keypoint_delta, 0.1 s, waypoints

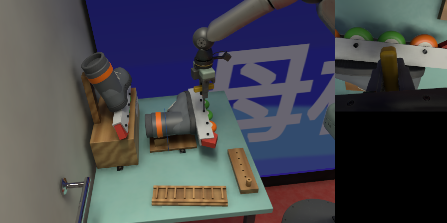R 94 633 982, 0 100 0, 26 0 -97, 17. Base. Camera 833, -4 58 81, 100 7 0

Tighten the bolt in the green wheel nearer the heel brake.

R499493499500501482504501521 B500500500
